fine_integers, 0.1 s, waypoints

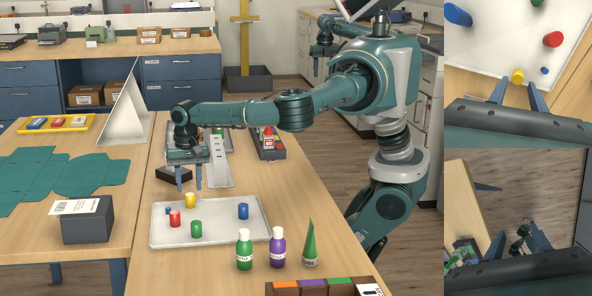R 308 -418 191, 0 0 -100, -82 -58 0, 52. L 410 522 67, 0 0 -100, 81 59 0, 42. Base. Camera -236 1572 650, 43 -83 -36, -89 -45 -2
30825,-41796,19070,-27879,14458,1,5209,41035,52171,6658,14211,28018,-1,4189,0,0,0

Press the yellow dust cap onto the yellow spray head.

30863,-41733,19051,-27862,14561,9,5209,41039,52175,5162,14316,27953,14,4189,-3,37,8
